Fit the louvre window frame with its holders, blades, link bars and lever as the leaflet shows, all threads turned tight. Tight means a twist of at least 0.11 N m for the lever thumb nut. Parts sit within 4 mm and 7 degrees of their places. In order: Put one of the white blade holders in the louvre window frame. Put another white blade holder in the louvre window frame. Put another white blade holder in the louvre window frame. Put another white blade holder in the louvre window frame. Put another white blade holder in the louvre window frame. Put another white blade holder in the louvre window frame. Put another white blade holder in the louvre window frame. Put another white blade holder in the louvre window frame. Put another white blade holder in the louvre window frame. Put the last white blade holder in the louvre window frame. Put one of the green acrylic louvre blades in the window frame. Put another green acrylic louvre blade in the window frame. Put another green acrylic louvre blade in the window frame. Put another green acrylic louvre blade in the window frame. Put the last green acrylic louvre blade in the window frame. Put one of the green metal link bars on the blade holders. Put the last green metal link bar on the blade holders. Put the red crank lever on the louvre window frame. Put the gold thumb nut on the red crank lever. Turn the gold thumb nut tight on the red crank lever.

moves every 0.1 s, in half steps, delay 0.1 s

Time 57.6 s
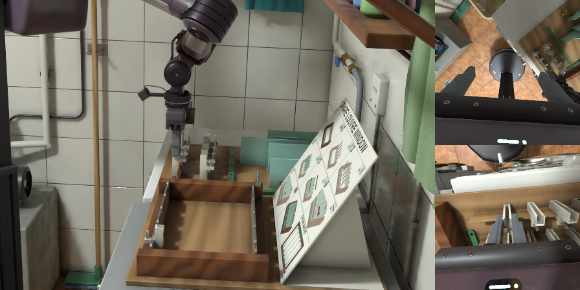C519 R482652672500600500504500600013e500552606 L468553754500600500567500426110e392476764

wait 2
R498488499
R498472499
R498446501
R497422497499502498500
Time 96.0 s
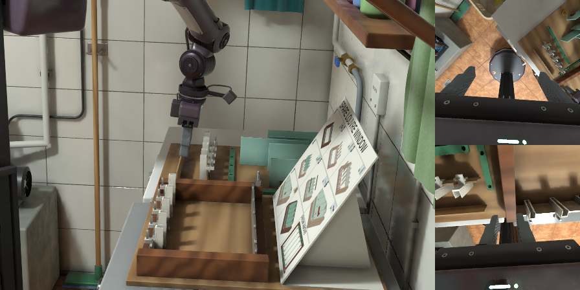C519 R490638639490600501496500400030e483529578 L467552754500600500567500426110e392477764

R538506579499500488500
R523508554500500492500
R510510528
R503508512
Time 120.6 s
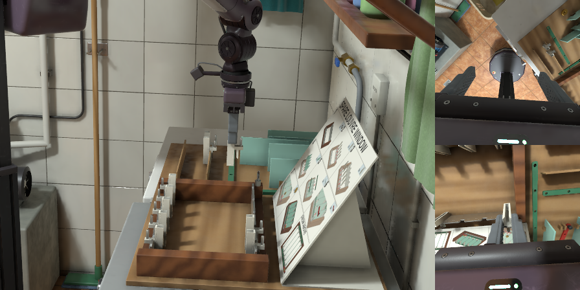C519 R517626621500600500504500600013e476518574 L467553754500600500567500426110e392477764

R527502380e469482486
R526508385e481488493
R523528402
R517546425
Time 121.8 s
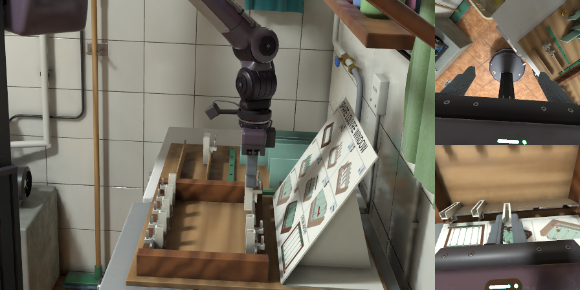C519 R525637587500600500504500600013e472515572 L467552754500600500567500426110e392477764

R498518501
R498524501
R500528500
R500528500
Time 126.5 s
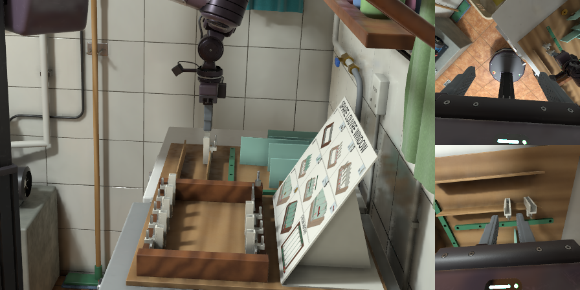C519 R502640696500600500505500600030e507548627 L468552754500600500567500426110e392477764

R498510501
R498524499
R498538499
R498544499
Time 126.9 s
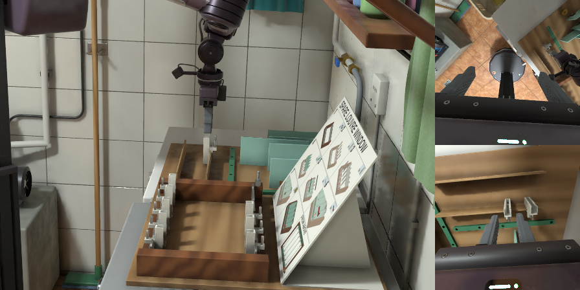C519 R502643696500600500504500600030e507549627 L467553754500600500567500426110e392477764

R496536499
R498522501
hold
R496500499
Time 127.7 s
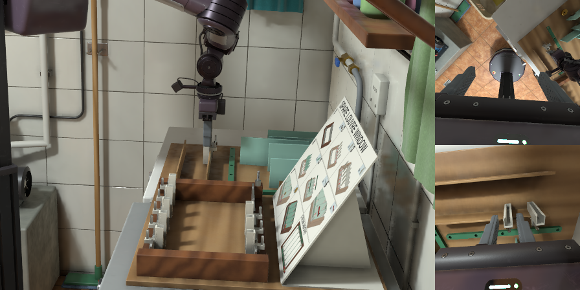C519 R502651696500600500504500600030e506552628 L467552754500600500567500426110e392477764

hold
R496498499
hold
hold
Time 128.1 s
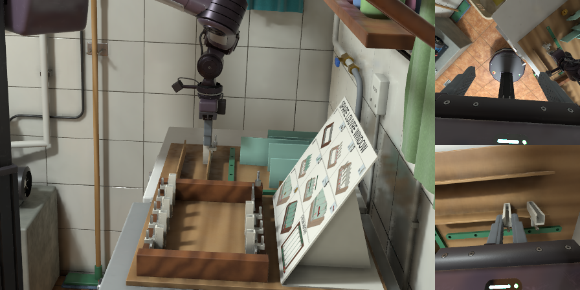C519 R502651696500600500504500600013e506552628 L468553754500600500567500426110e392477764

hold
R498486499
R498472499
R498446501
R497424497e511460493
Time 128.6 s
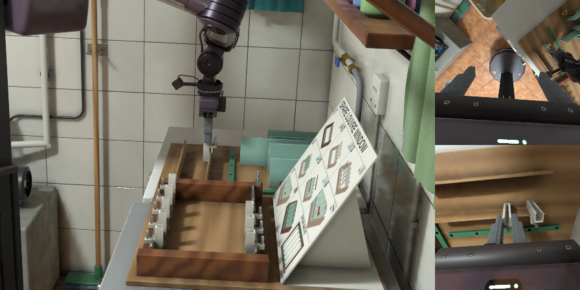C519 R502649696500600500505500600013e506551628 L468553754500600500567500426110e392477764

R504408476e514428477
R511408451e509416456
R518434420e491442424
R523464394e473470404
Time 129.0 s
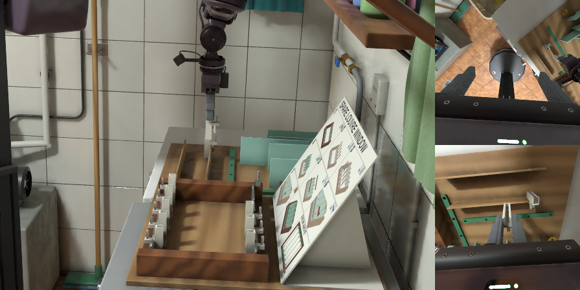C519 R504630691500600500504500600013e508537621 L467553755500600500567500426110e392477764

R528486382
R530496382
R528500382
R526498385
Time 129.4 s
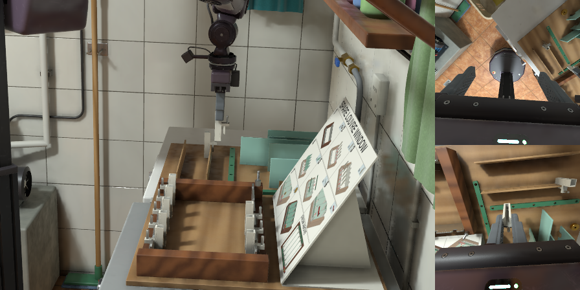C519 R510626666500600500504500600013e499532597 L468552754500600500567500426110e392476764

R526498385
R528498384
R528498384
R528500382e442488454
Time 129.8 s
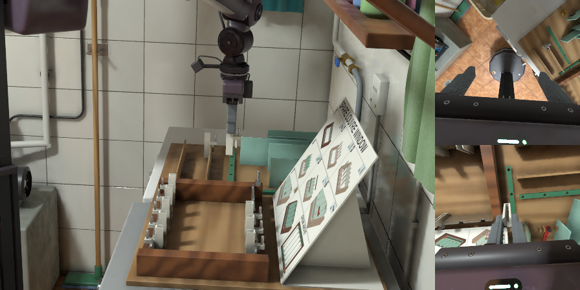C519 R517626640500600500504500600013e485528580 L467553754500600500567500426110e392476764

R528504384e449492464
R527510389e460492474
R522528407
R514546432
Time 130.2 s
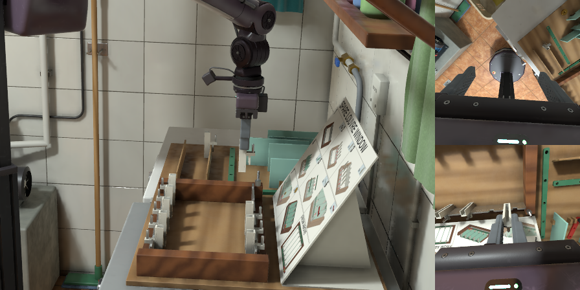C519 R523627614500600500504500600013e472525571 L468552754500600500567500426110e392477764

R506544463
R501532487
R498516499
hold
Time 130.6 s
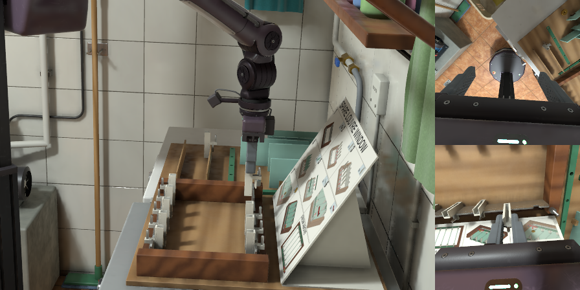C519 R526636604500600500504500600013e473525572 L468553754500600500567500426110e392477764

hold
hold
hold
R498502501
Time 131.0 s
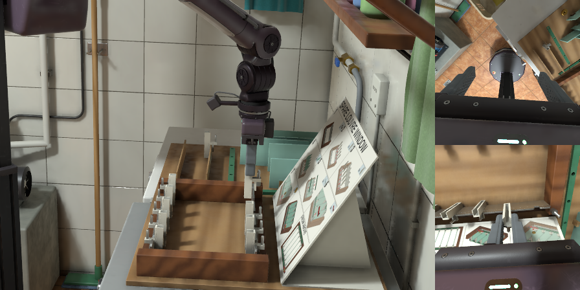C519 R526637604500600500504500600013e474525572 L467552754500600500567500426110e392477764

R501508502
R498518501
R496526501
R500528500
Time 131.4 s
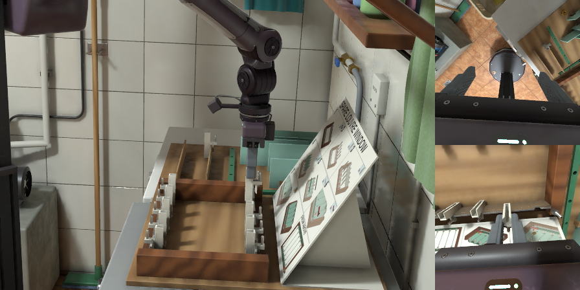C519 R526640604500600500505500600013e475525573 L468553754500600500567500426110e392477764

R501526498
R500528500
R500530500
R498526501
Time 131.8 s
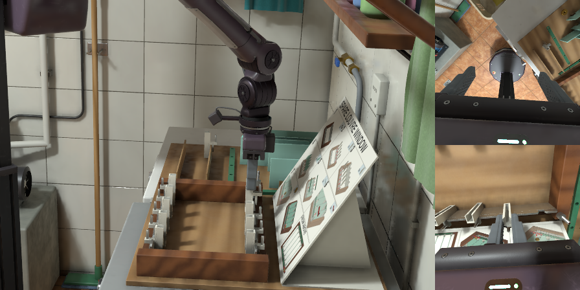C519 R527646604500600500505500600013e479527575 L468553754500600500567500426110e392477764

R498518501
R498510501499498498500
R498504501
hold
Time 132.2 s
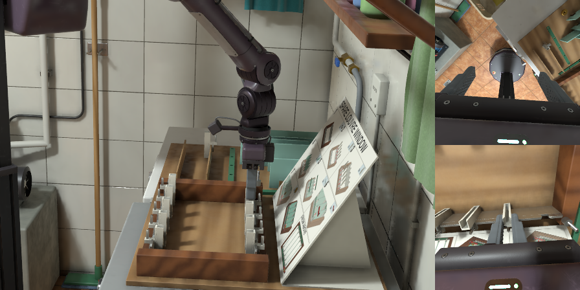C519 R527651605500600500504500600013e482528577 L468553754500600500567500426110e392477764

hold
R498498501500500500517
hold
hold
hold
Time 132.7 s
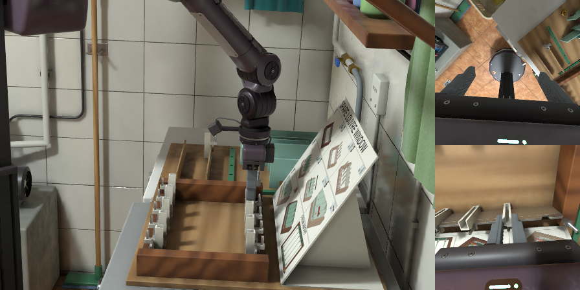C519 R527651605499600500504500600013e482528578 L468553754500600500567500426110e392477764

hold
hold
R498496499
R498484499
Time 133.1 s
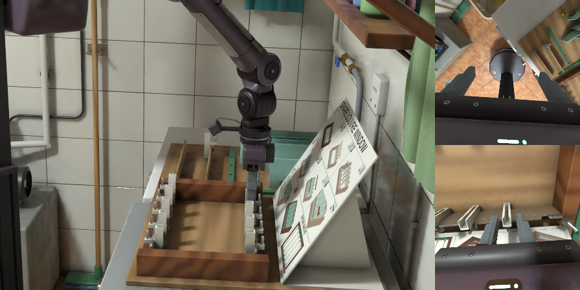C519 R527651605500600500504500600030e482528578 L468553754500600500567500426110e392477764

R495466504
R490444524
R486432547
R477450581
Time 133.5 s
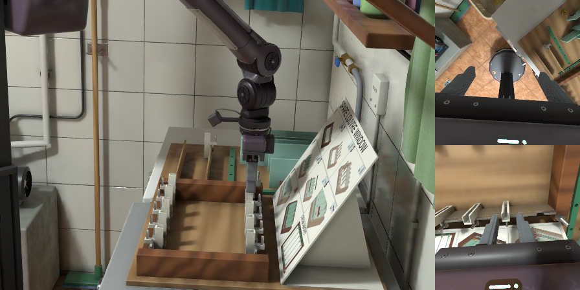C519 R526644607500600500504500600030e478526575 L468553754500600500567500426110e392477764

R471476612
R469492627
R469498627500502500500
R468500625
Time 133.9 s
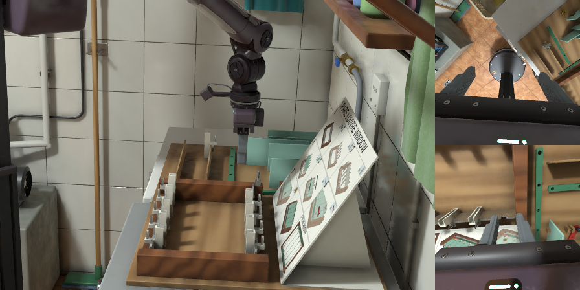C519 R521637629500600500504500600030e484528579 L467552754500600500567500426110e392477764

R468498625
R466496626e567518585
R466496626e563518599
R470496624e555518603
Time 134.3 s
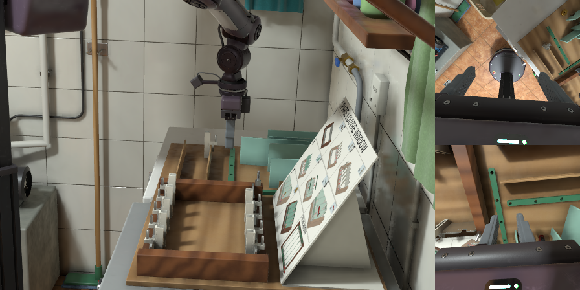C519 R514638657500600500504500600030e497533594 L468553754500600500567500426110e392477764

R466502624e547520610
R468498625
R465498622
R469500614
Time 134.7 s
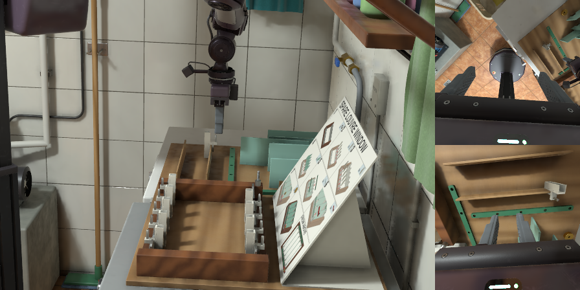C519 R508638685500600500505500600030e508537618 L468552754500600500567500426110e392477764

R474504601
R480510570
R487514537
R493508512
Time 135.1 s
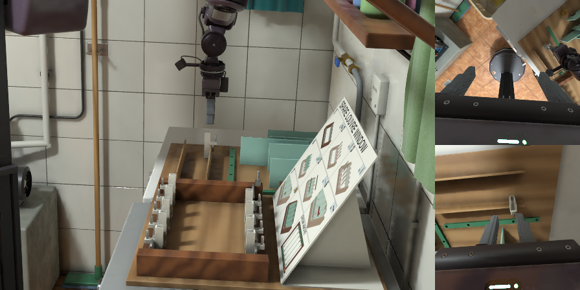C519 R503639707500600500505500600030e509541639 L467553755500600500567500426110e392477764

hold
R498498499
hold
R498500501
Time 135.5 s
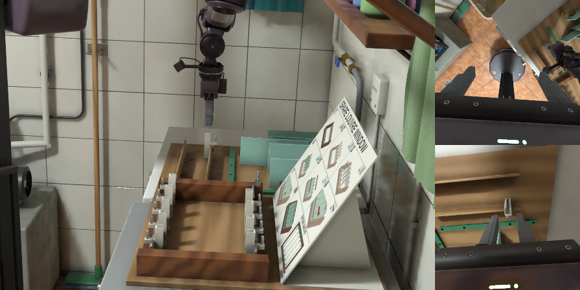C519 R503640708500600500505500600030e509542641 L468552754500600500567500426110e392477764

R498510501
R498522501
R498536499
R498544499
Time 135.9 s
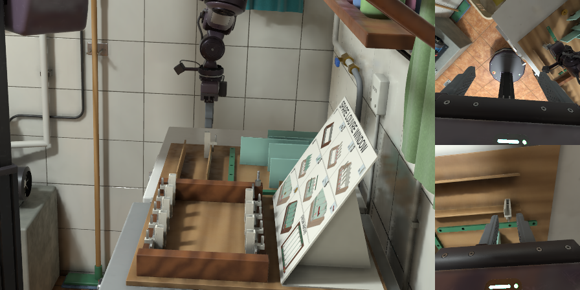C519 R503643709500600500504500600030e509544641 L467553754500600500567500426110e392477764

R498536501
R498522499
R496510499
R496502499
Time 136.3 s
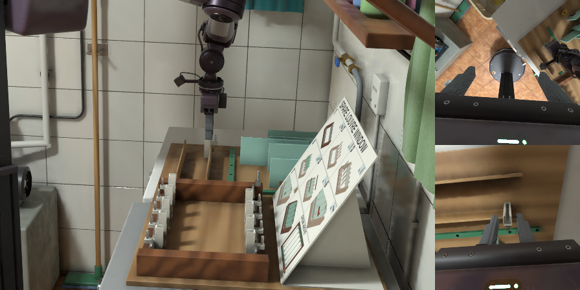C519 R503651708500600500505500600030e508547643 L468553754500600500567500426110e392477764

hold
R498498501500500500470
hold
hold
hold
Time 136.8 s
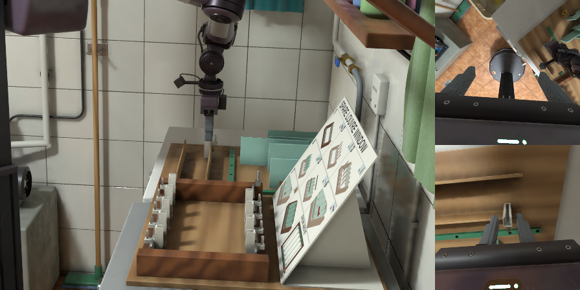C519 R503652709500600500504500600030e508548643 L468553754500600500567500426110e392477764

hold
hold
hold
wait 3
R496486499
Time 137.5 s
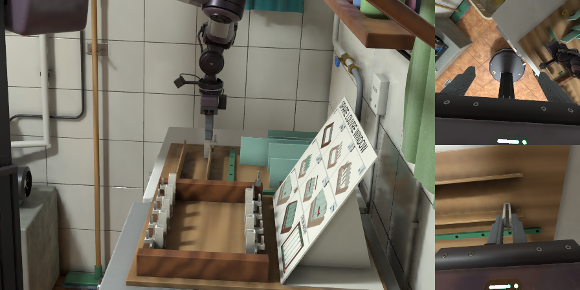C519 R503652709500600500504500600013e508548643 L468553754500600500567500426110e392477764

R496472499
R498452499
R497430497e508466492
R503412481e510456475
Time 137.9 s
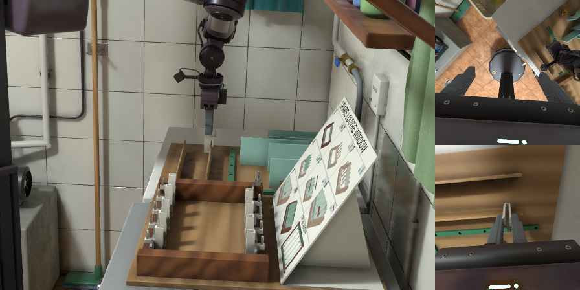C519 R503646708500600500504500600013e508545642 L468553754500600500567500426110e392477764

R510406460e509446458
R518428429e504448432
R524460400e494462404
R529482386
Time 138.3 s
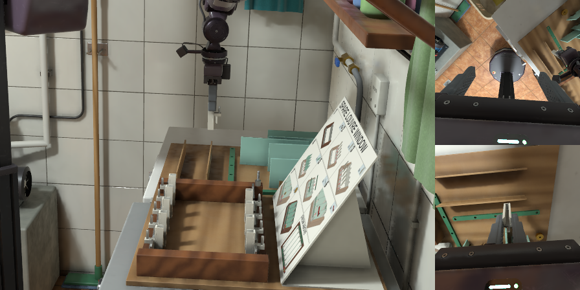C519 R505628700500600500504500600013e510534630 L467553755500600500567500426110e392476764

R530494384
R529500386
R529500388
R529498386
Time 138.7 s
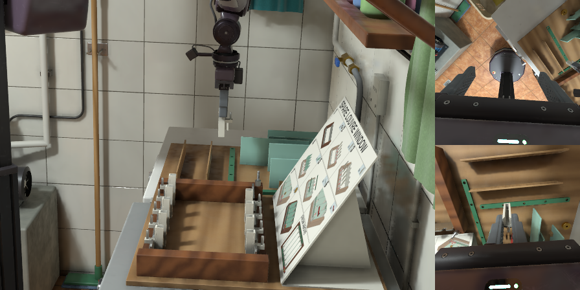C519 R512626674500600500505500600013e504531606 L468552754500600500567500426110e392476764

R529498386
R527498387
R529500386
R529504386
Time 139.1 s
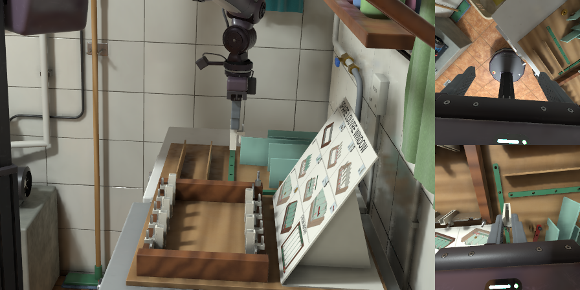C519 R519626649500600500504500600013e491530586 L467553754500600500567500426110e392476764

R528512393
R524530413499498498500
R515546440
R506544469
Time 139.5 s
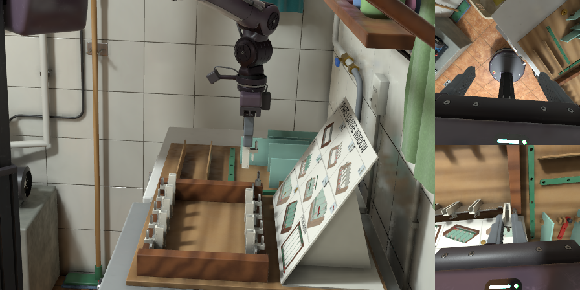C519 R525630626500600500504500600013e481528577 L467552754500600500567500426110e392477764

R500530494
R498514501
hold
R496498499
